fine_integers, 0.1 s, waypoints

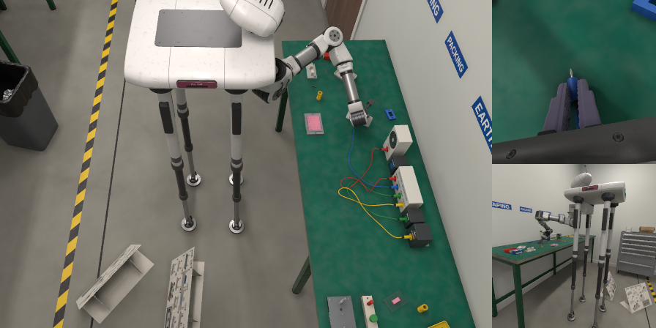R 711 70 816, 32 60 -73, 88 -47 0, 11. Base. Camera 96 -1126 2375, 3 51 -86, 100 -1 3
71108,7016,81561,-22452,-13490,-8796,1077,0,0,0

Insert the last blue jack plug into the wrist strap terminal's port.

71153,6906,82267,-22630,-13434,-8750,0,-13,0,1
